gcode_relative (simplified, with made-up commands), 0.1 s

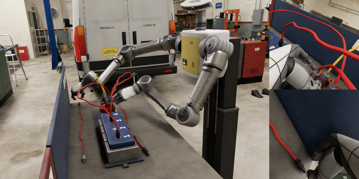R 821 -423 62, -1 -57 -82, 100 -1 0, 18, tips 15 27 134, 16 74 136, 6 47 80, -11 43 71. L 620 -45 148, 67 -54 -51, -64 -76 -4, 17, tips 15 -27 134, 17 -74 135, 7 -47 80, -11 -43 71. Base. Camera 809 1255 604, -24 -93 -29, -96 26 -5

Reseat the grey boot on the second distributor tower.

T1 G91 G1 X0.0 Y0.0 Z0.0 A0.0 B0.0 C0.0 S17.8
T2 G91 G1 X0.0 Y0.0 Z0.0 A0.0 B0.0 C0.0 S11.6
